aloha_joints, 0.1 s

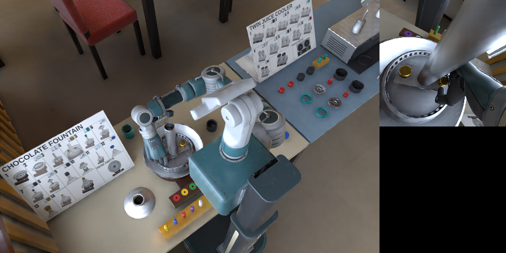R joints 73 10 -89 97 108 -87 -77, 321 108 85, 1 -9 -100, -96 26 -3, 21, tips 16 22 106, 17 72 108, 6 44 72, -10 40 64, -21 39 58. Torso joints 608. Base. Camera -191 303 1222, 43 -28 -86, -59 -81 -3
[1.269, 0.176, -1.552, 1.691, 1.885, -1.521, -1.350, 0.21, 0.016, 0.022, 0.106, 0.017, 0.072, 0.108, 0.006, 0.044, 0.072, -0.010, 0.040, 0.064, -0.021, 0.039, 0.058, 0.608, 0.000, 0.000, 0.000]

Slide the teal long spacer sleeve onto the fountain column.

[1.298, 0.162, -1.523, 1.692, 1.912, -1.542, -1.322, 0.21, 0.016, 0.022, 0.106, 0.016, 0.072, 0.107, 0.006, 0.043, 0.073, -0.010, 0.040, 0.066, -0.021, 0.039, 0.059, 0.608, 0.000, 0.000, 0.000]
